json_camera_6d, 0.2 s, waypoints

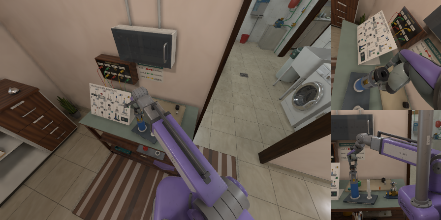R -200 -14 783, 0 66 76, -53 -64 56, 20, tips 15 17 122, 15 71 123, 7 34 77, -8 30 70, -17 31 63. Base. Head 4 49. Camera 863, 0 -66 -76
{"arm": {"position": [-0.200, -0.014, 0.783], "rotation": [-0.851, 0.396, -0.345, -0.526, -0.643, 0.557], "gripper": 0.020, "thumb": [0.015, 0.017, 0.122], "index": [0.015, 0.071, 0.123], "middle": [0.007, 0.034, 0.077], "ring": [-0.008, 0.030, 0.070], "little": [-0.017, 0.031, 0.063]}, "base": [0.000, 0.000, 0.000], "head": [0.068, 0.856]}

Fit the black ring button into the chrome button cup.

{"arm": {"position": [-0.200, -0.013, 0.785], "rotation": [-0.851, 0.396, -0.345, -0.525, -0.644, 0.556], "gripper": 0.005, "thumb": [0.016, 0.023, 0.121], "index": [0.016, 0.064, 0.122], "middle": [0.007, 0.034, 0.077], "ring": [-0.008, 0.030, 0.069], "little": [-0.016, 0.031, 0.063]}, "base": [0.000, 0.000, 0.000], "head": [0.067, 0.856]}
